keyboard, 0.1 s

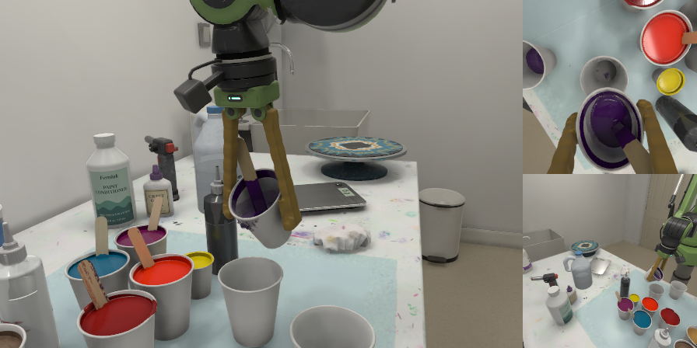R -7 181 441, 6 99 10, -86 0 51, 69. Camera 340, -1 29 96, 100 3 0

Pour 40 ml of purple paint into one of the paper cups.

> d1 f1 i1 l1 x6
